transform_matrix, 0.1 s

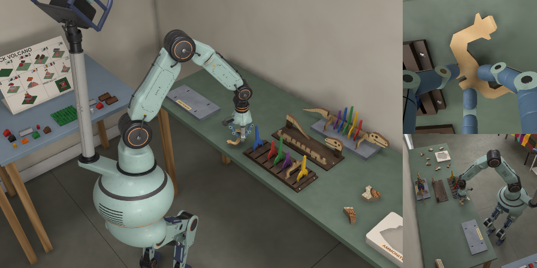R 312 -310 26, 0 0 -100, 87 49 0, 27, tips 0 -22 145, 16 9 145, -20 12 145. Base. Camera -1076 -886 1282, 67 38 -64, 45 -89 -5
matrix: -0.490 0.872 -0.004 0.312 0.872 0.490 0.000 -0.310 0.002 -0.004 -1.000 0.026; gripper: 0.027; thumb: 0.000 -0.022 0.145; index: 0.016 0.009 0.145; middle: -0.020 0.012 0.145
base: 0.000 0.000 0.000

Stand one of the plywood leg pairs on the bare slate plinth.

matrix: -0.479 0.878 -0.004 0.312 0.878 0.479 0.000 -0.310 0.002 -0.004 -1.000 0.026; gripper: 0.012; thumb: 0.000 -0.021 0.144; index: 0.014 0.008 0.144; middle: -0.018 0.010 0.144
